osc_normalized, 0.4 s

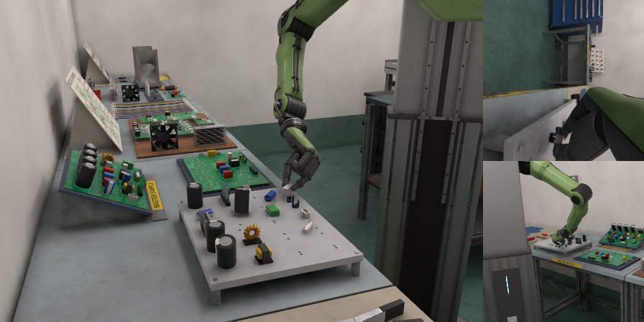R 269 -344 31, 69 -32 -65, 43 90 1, 1, tips 15 36 124, 16 59 125, 7 44 64, -10 42 56. Base. Camera 1192 -176 414, -90 -28 -33, -29 96 -2

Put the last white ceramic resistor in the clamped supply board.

[-0.098, -0.033, 0.095, 0.366, 0.168, 0.063, 1.00, 0.000, 0.000, 0.000, 0.000, 0.000, 0.000, 0.000, 0.000, 0.000, 0.000, 0.000, 0.000, 0.000, 0.000, 0.000]
